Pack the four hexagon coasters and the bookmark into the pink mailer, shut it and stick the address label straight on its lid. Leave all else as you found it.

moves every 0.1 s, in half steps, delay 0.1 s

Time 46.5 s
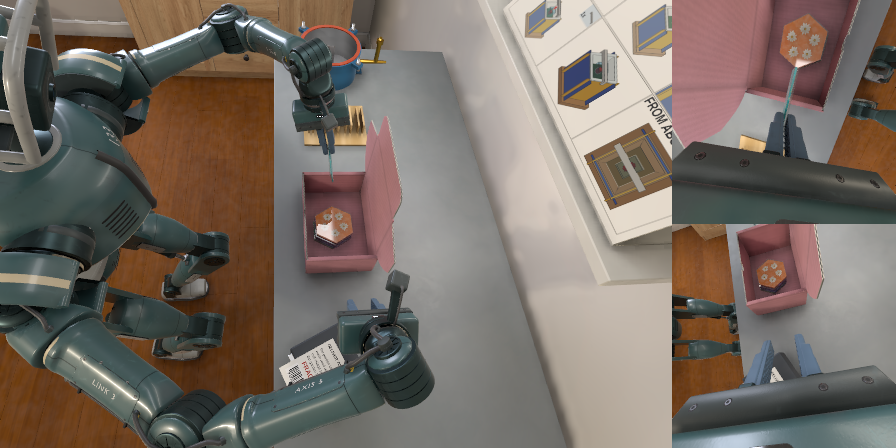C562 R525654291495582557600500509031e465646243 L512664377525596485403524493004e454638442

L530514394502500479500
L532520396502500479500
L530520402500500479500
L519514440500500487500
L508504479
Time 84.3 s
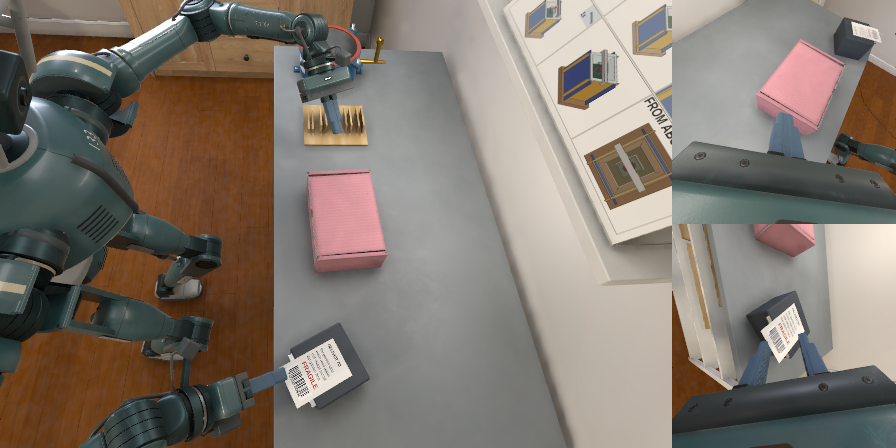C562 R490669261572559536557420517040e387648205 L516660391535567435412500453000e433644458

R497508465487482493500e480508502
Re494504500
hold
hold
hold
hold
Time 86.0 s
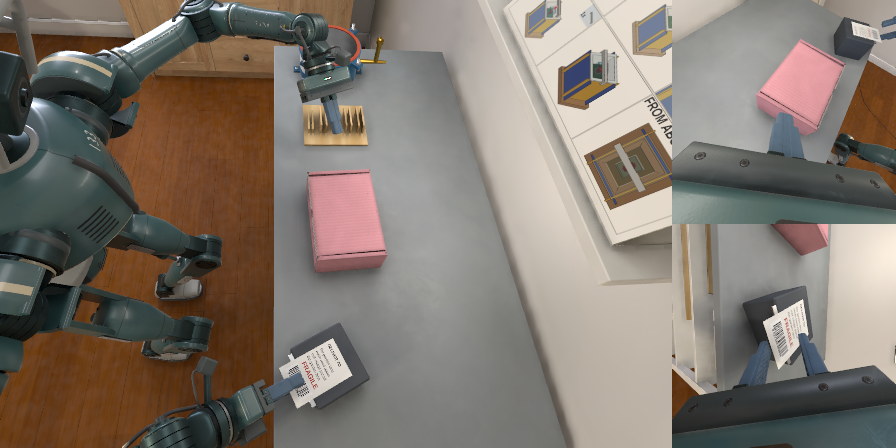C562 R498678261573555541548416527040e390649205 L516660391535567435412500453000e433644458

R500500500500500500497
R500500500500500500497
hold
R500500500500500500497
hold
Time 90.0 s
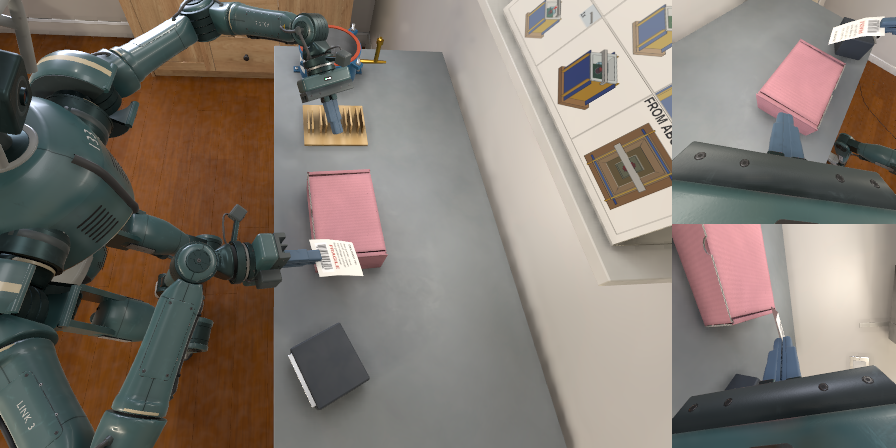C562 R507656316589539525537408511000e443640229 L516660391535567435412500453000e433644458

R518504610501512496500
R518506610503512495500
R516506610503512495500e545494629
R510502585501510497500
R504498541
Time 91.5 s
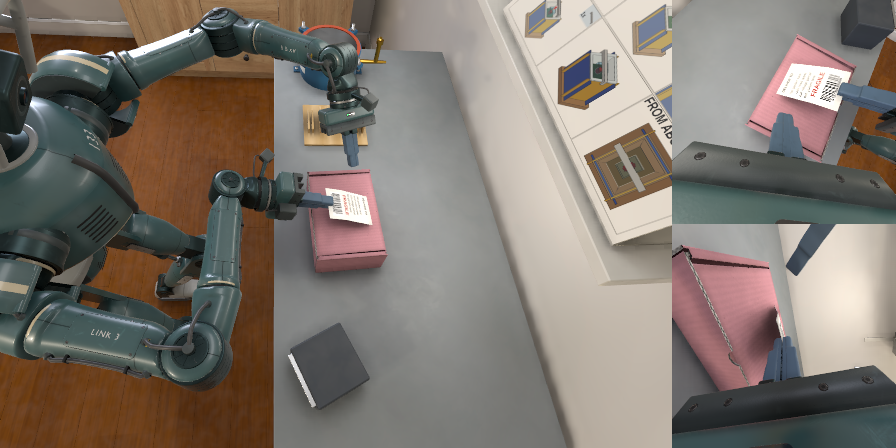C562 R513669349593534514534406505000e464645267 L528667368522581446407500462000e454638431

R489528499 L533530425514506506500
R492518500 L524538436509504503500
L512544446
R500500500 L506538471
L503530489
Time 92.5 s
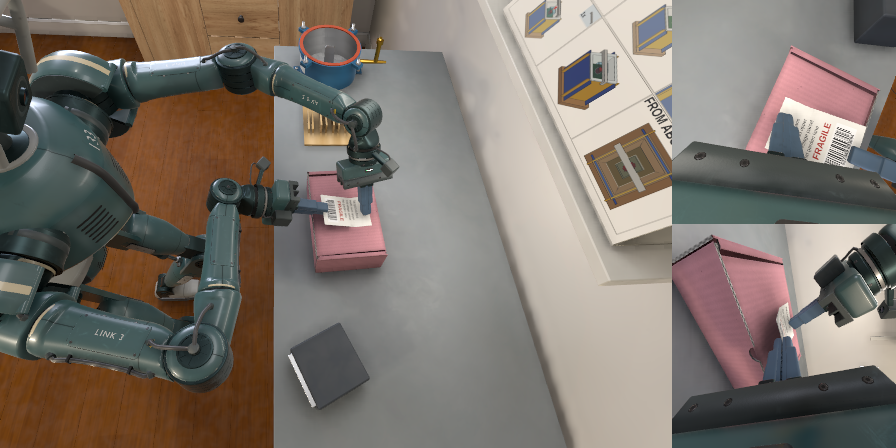C562 R511674349593534514534406505001e464647267 L534679350517586453406500466000e461640413

hold
hold
R489496497e499486498
R467492494e499466503
R459486482501496502500e494466481
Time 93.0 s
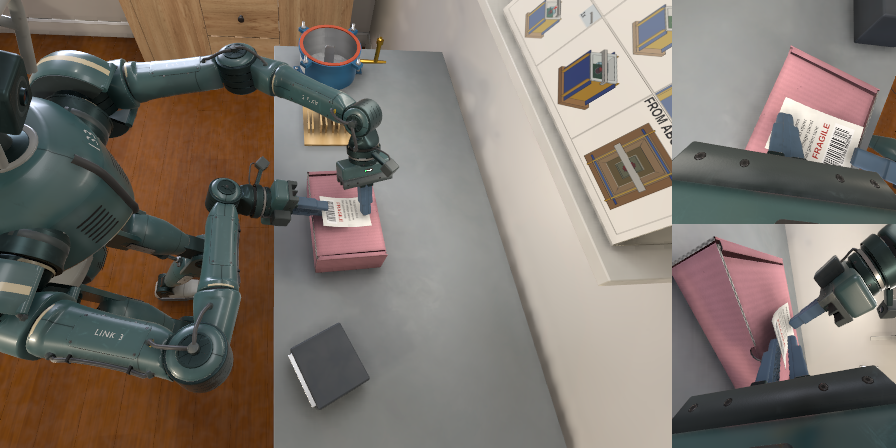C562 R510674349593534514534406505012e464646267 L534679350517586453406500466000e461641413

R470480465504488505500
R493478445506480511500
R517478434507472517500
R531476425508468518500e432500364 L501498502
R535476424507468517500 L501488502
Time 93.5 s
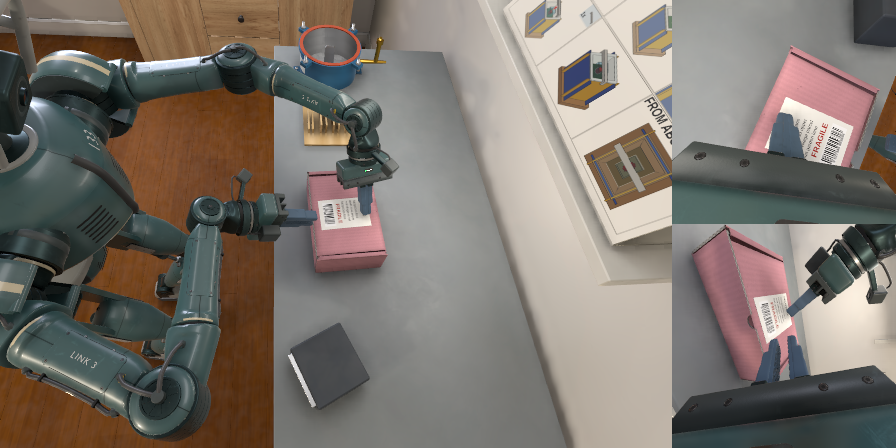C562 R505669338587540528540409507012e457640248 L534679350517586452406500466000e461641413

R533476425509468516500 L491482499
R531474425509468516500 L471486494
R530474428509468516500 L463498495502500499500
R530476434509470514500e454498462 L472514498
R528478441508474512500e474520477 L485524498
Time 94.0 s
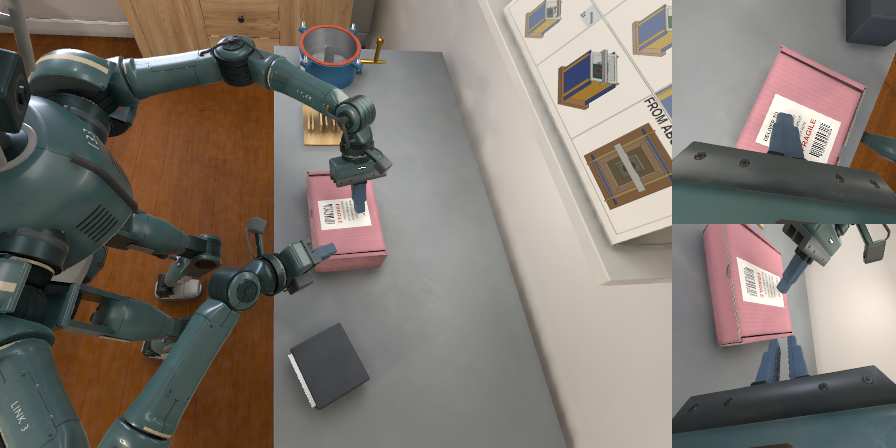C562 R513662318568549555550415514012e437638223 L529677349517587453406500466000e460639418

R516486464505484509500e488522487 L493520498
R503494489 L495504497
R498502501500498500500 L480494496
L465484494
L465494494
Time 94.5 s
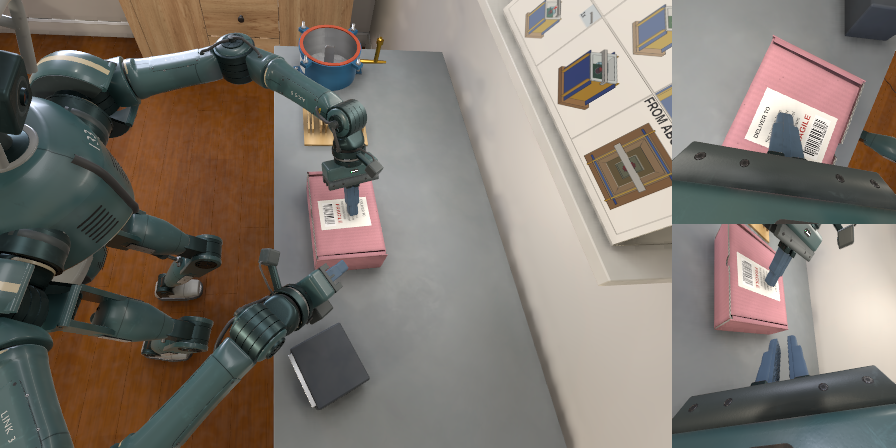C562 R517659309558550565553417517012e433641220 L526679349517587453406500466000e459640421

L476516497
L489522499
L495508497
L480494496
L462484493
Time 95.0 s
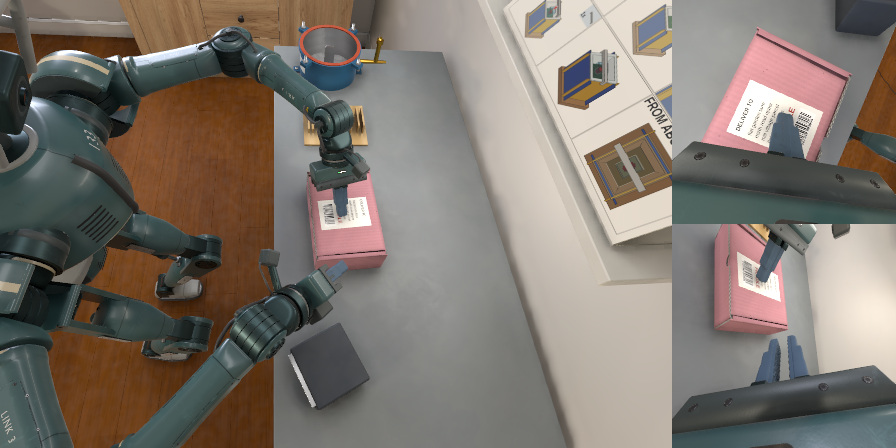C562 R517659309558550565553417517012e433641220 L520680348518586453406501466000e457640426

L465494496
L478516496
L491522499
L497506499
R500500500 L497486499
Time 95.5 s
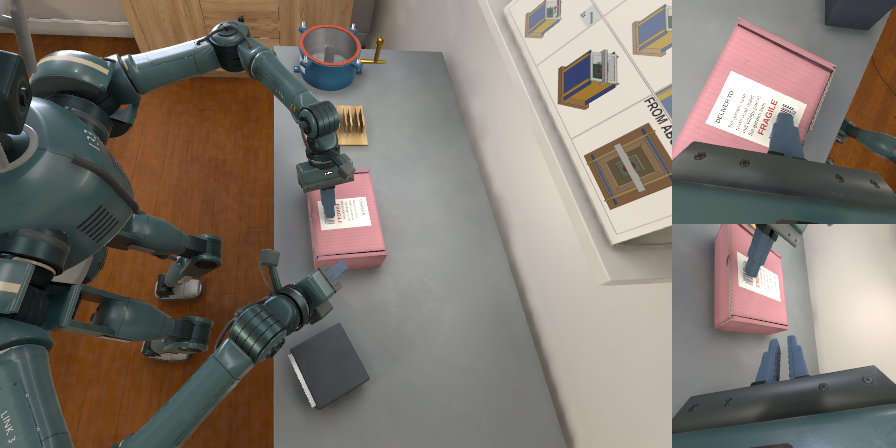C562 R517659309558550565553417517012e433641220 L513680347517586453406500466000e456639429

L497464499
L500462500
L500484500
hold
hold
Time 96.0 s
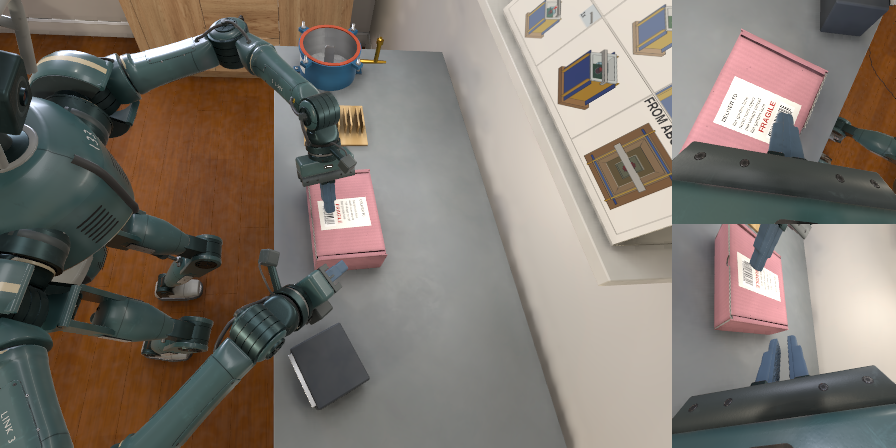C562 R517659309558550565553417517012e433641220 L513674347517587453406500466000e455637429

R500500500500500500540 L497464518497498499540
R500500500500500500540 L495434537495498497540
R498498501500500500540 L491434559492496496540
R500500500500500500540 L488456575488494495540
R500500500500500500540 L488468583486492494540e450506574
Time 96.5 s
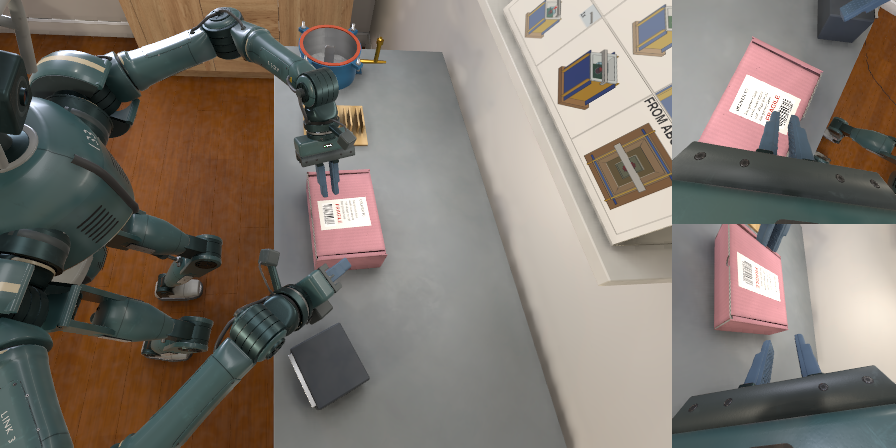C562 R517659309557550565553417517035e433641220 L512664354519585451406501465018e452634435

R501500502500500500536 L487474586486490494540e445506572
L487474586486490494540
L487474586483492493535
L488474588484492495500
L488476581486492494500
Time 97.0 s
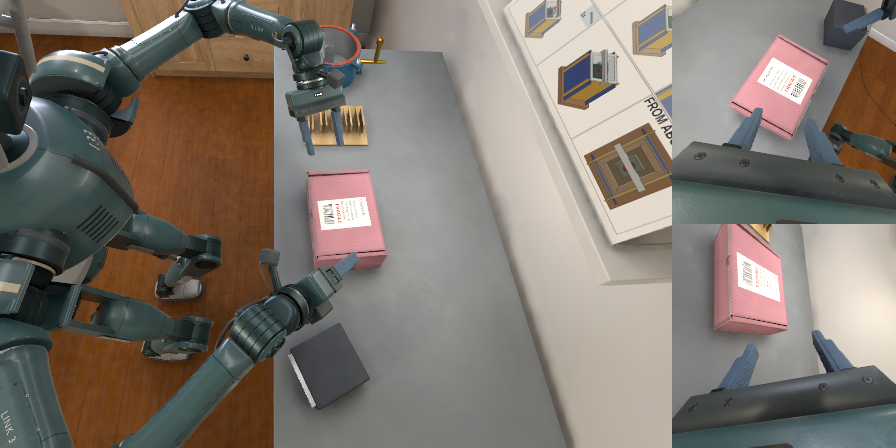C562 R517659309557550565553417517080e433641220 L509656378529576441410501457063e437637454

L493484550
hold
hold
hold
hold
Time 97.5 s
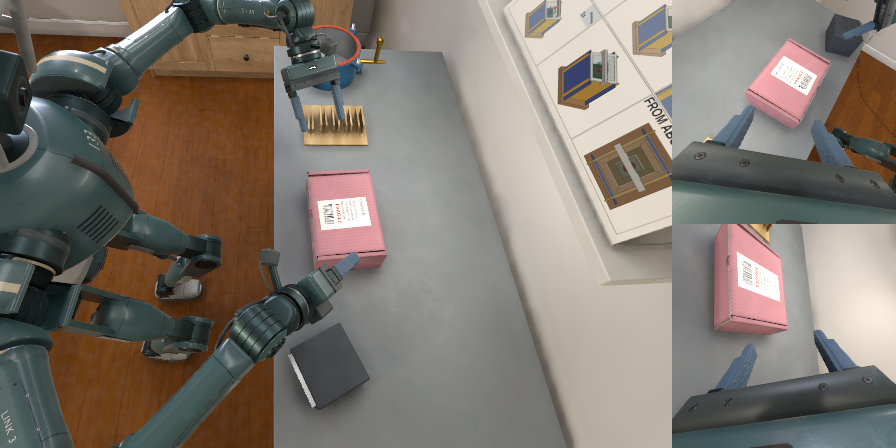C562 R517659309557550565553417516080e433641220 L508653389533571438412500453080e430639460

hold
hold
hold
hold
hold
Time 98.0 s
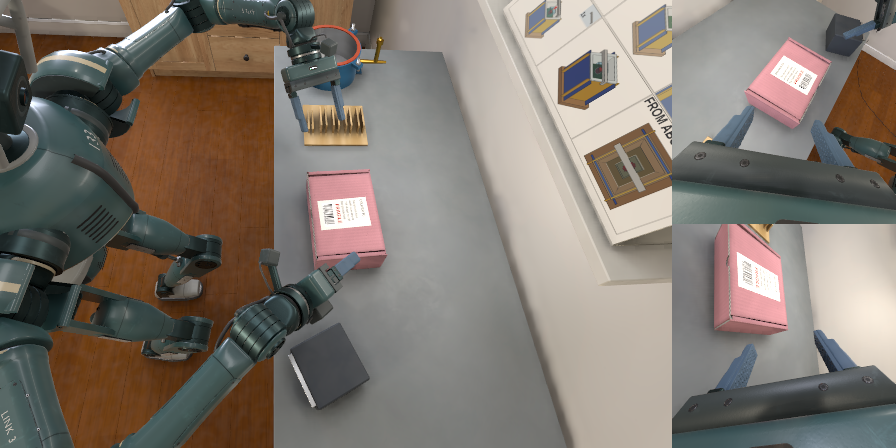C562 R517659309558550565553417517080e433641220 L508653389533571438412500453080e430639460

hold
hold
hold
hold
hold
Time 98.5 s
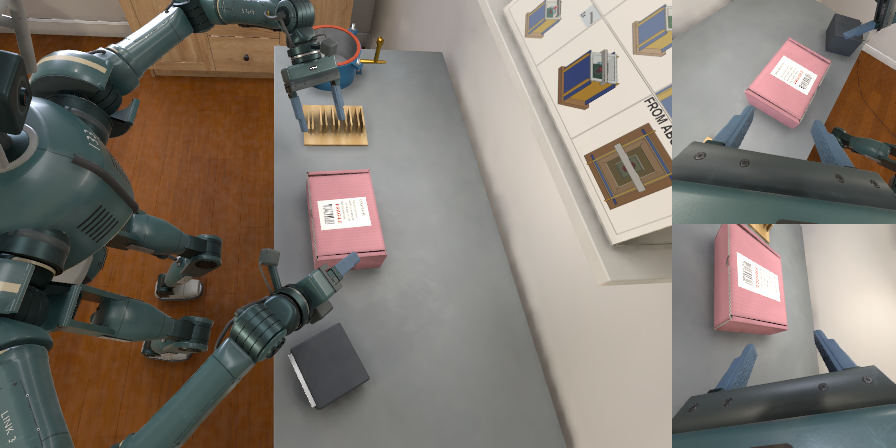C562 R517659309558550565553417517080e433641220 L508653389533571438412500453080e430639460

done
